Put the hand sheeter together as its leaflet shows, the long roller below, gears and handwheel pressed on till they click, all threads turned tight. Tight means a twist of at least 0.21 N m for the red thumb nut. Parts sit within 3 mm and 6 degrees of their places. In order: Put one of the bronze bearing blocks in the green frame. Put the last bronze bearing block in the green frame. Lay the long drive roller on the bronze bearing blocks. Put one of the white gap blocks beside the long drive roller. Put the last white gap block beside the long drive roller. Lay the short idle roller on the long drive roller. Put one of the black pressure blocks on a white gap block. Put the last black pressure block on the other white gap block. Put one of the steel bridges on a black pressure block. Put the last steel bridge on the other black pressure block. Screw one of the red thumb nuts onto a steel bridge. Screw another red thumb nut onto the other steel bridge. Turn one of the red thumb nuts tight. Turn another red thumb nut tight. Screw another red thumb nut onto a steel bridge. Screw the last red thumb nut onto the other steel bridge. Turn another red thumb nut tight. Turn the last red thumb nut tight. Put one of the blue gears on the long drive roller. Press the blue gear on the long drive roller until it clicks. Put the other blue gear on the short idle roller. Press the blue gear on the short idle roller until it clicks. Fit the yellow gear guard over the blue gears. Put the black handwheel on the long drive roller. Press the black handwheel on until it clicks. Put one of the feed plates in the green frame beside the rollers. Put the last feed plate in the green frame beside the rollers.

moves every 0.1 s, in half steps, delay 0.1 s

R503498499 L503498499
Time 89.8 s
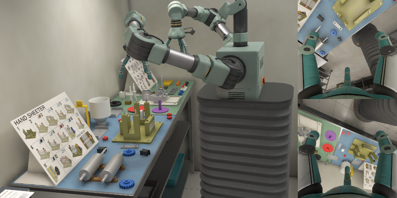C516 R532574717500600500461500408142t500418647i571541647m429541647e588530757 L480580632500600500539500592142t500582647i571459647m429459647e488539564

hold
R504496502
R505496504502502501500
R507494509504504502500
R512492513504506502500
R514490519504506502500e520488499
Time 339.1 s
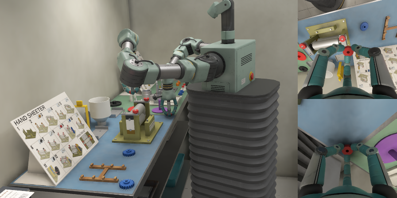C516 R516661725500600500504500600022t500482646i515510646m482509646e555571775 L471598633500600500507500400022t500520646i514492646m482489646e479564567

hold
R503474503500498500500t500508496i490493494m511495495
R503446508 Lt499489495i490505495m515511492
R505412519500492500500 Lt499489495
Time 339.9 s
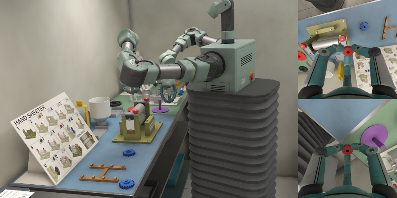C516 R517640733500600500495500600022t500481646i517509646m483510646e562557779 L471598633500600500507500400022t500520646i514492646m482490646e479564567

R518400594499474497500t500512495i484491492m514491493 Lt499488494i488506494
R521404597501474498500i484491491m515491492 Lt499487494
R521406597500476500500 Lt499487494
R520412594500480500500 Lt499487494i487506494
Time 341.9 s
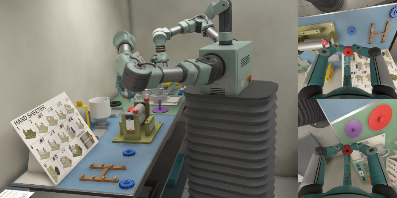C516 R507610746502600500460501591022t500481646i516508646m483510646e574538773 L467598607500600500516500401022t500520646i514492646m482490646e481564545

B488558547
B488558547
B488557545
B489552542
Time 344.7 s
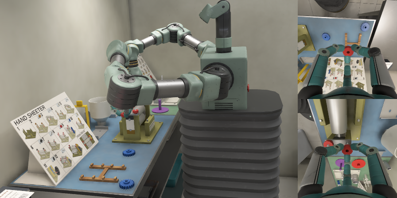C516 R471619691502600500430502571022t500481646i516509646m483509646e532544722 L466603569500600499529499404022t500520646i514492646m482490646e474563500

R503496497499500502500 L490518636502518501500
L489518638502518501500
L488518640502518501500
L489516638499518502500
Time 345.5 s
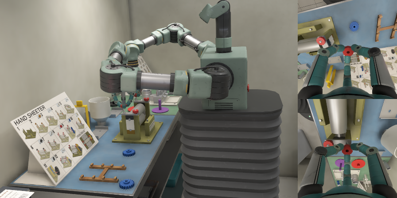C516 R471618691501600500430501571022t500481646i516509646m483509646e532544723 L461611621500600498507498400022t500520646i514492646m482490646e461564550

L490528615502510501500
L494532584501508503500
L497532550
L498522521
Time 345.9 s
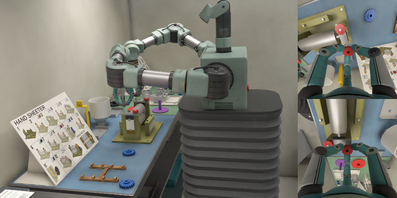C516 R471619691501600500430501571022t500481646i516509646m483509646e532544723 L459616642500600497500497400022t500520646i514492646m482490646e465566572

hold
R502496496
hold
hold
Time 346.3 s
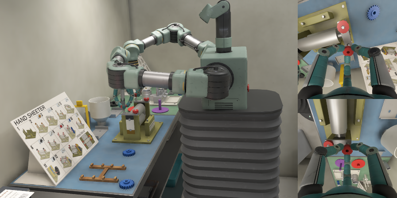C516 R471618691501600500429501571022t500481646i516509646m483509646e532544723 L459619643499600498500498400022t500520646i514492646m482490646e465568575

hold
Ri486491493
hold
hold
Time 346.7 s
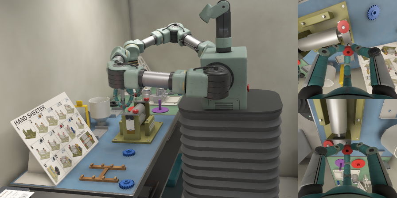C516 R471618691501600500430501571022t500481646i516509646m483509646e532544723 L459619644499600498500498400022t500520646i514492646m482490646e465568575

Rt500510496i491493496m510495496
hold
R500496494i490493495m510494495 L501498492
R501496492t500509496
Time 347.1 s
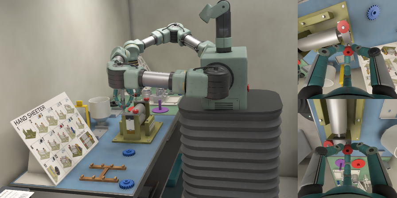C516 R471618691501600500430501571022t500482646i517509647m483510646e532544723 L459619643499600498500498400022t500520646i514492646m482490646e465568575

hold
hold
hold
L503496497t500488494i485509490m517510491
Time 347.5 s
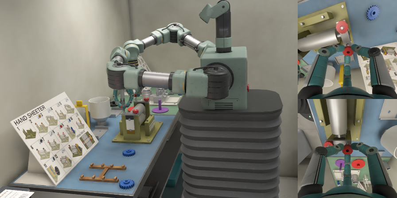C516 R471618690501600500430501571022t500482646i517509647m483510646e532544722 L459619643499600498500498400022t500520646i514492646m482490646e465568574

L502498496501500498500
L502502494
L500508494503500499500t500488495i486508492m516509492
L502510494t500492496i490505495m512507494
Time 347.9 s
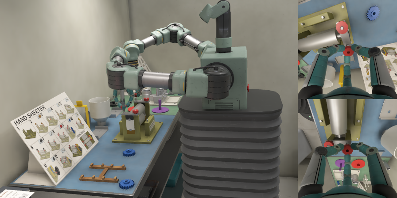C516 R471618690501600500430501571022t500482646i517509647m483510646e532544722 L459619643500600498500498400021t500520646i514493645m482489646e465568574

L502510496
Ri488494494 L502508496
L502510496t500491497
L502510496
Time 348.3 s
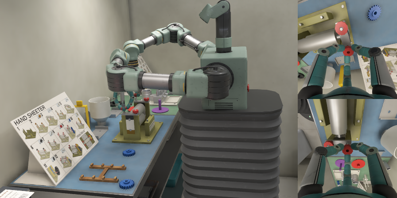C516 R471618690501600500430501571022t500482646i517509647m483510646e532544722 L459621642500600499500499400022t500520646i514493646m482489646e465570573

L502510496
L502510496
L502508496
Ri490493495 Lt500491496i488507494m513509494
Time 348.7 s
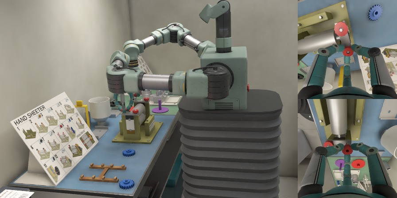C516 R471618690501600500430501571022t500482646i516510647m483510646e532544722 L459623643500600499500499400022t500520646i515492646m483489646e464571573

Lt500489495i486507493m514509493
L502498496
hold
Lm515510493
hold
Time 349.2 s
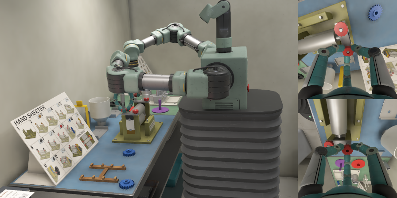C516 R471618690501600500430501571022t500482646i516509647m483510646e532544722 L459623642500600499500499400022t500519646i514492646m483488646e464571573

hold
Rt500508497i488493494 Lt500488495i485509491m516511491
R502500496500500504500
R502504496500500506500
R503508499
R503510499
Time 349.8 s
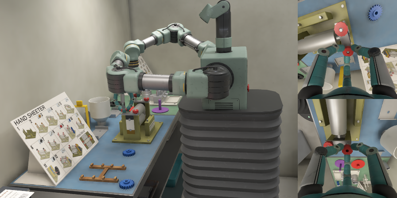C516 R471619690500600500429500571022t500481646i516509647m483510646e532545723 L459623642500600499500499400021t500519646i514492646m483489646e464571573

R502510496
R502510496
R502510496
R502510496
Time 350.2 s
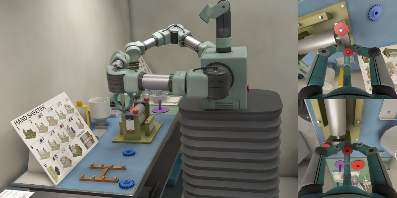C516 R471621690499600499430500571022t500481646i516509647m482509646e532546724 L459623642500600499500499400021t500519646i514492646m483489646e464571573

R502510496
R501508498
R503506497t500509496m511494495
Rt500510495i486492492m513493493
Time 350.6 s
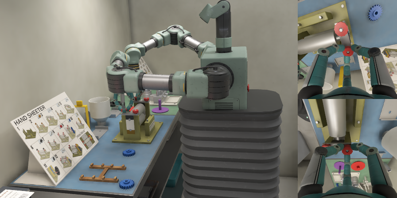C516 R471623690499600499429499571022t500481646i516509646m482509646e532547724 L459623642500600499500499400021t500519646i514492646m483489646e464571573

R501498498t500511495i485491492m514492493
Rm514492493
hold
L502498496
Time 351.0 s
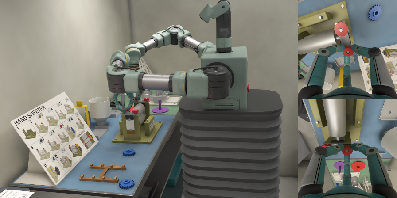C516 R471623690499600499429500571022t500481646i516509646m483509646e532547724 L459623642500600499500499400021t500519646i514492646m483489646e464571573

hold
R501498498500502500500t500512494i484491491m516492492 L502498496500502500500
R501498498500536500500 L502498496500536500500
R501498498500582500500 L502498494500580500500i484508492
R501498498502614501500m515491492 L502498494500614500500t500489495i486507493m514510493
R501498498502624501500 L500498494500626500500t500491496i489506494m512508494
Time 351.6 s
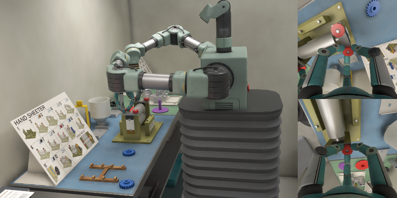C516 R471623690499600499447500585022t500481646i516509646m483510646e532548724 L459623642500600499479499402021t500519646i514492646m483489646e464570573

R501498498500626500500 L500498494500628500500t500490495i487507493m514509493
R501498498499628502500 L500498494500628500500t500489495i486508492m516510492
R501498498499628502500 L500498496500626500500t500488495i485509492m517510491
R501498498500628500500 L500498496500626500500
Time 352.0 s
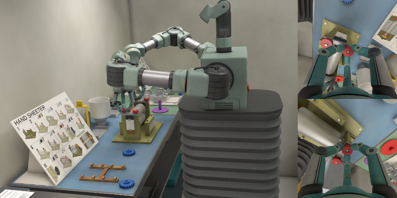C516 R471623691499600501524500597022t500481646i515509646m483509646e532550724 L459623642499600500414499448022t500519646i514492646m482489646e465565571

R501498498500628500500 L500498496500628500500
R501498498500628500500e491508496 L500498496500628500500
R501498498500628500500 L499498497500628500500
R501498498500626500500 L499498497500628500500
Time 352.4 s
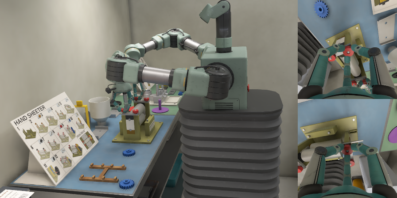C516 R471623691500600501587500549022t500482646i515509646m483510646e531552725 L458623641499600500404499527021t500520646i513492646m482489646e465561571

R501498498500626500500 L501498498500628500500
R501498498500628500500 L501498498500628500500e502496505
R501498498500628500500 L501498498500626500500
R501498498502628501500 L501498498500626500500
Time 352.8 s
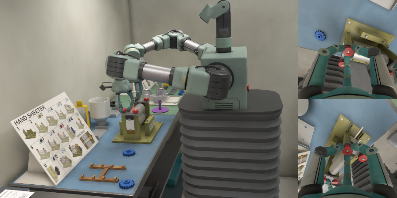C516 R471623691501600501595500470022t500482646i516510646m483510646e531554725 L457623642500600501454499589021t500520646i514492646m482489646e466558571

R502498496502628501500 L503498499500628500500
R502498496500628500500 L503498499500628500500
R502498496500628500500 L503500499500628500500
R502498496500628500500 L503498499500628500500
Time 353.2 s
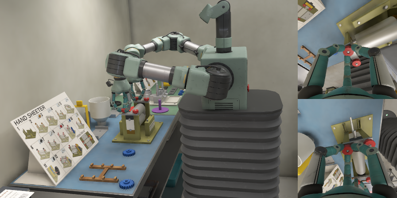C516 R471623691501600500543500410022t500482645i516509646m483510646e531557726 L457623642500600501533499594021t500520646i514493646m483489646e466556572

R502498496500626500500e497512501 L503498499500628500500
R502498496500626500500 L505498498500626500500
R502498496500628500500 L505498498500626500500
R502498496500628500500 L505500498500628500500
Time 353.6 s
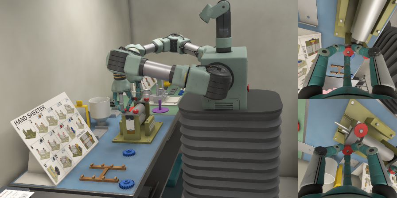C516 R471623691501600499464499407022t500482646i516509646m483510646e531559727 L457623643501600500592499540022t500520646i514493646m483489646e467553573

R502498496500628500500 L503498497500628500500
R502498496500624500500 L504498495500624500500
R501498498500590500500e498532504 L504498495500590500500
R501498498500548500500 L502498494500548500500
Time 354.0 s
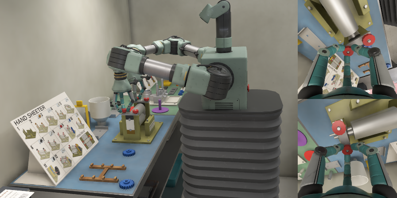C516 R471623690500600499407499463022t500482646i516509646m483510646e531563728 L458623643501600500592499461022t500520646i514492646m483489646e468551574

hold
hold
Rt500511495i482492490m514490492
L502498496500500500500
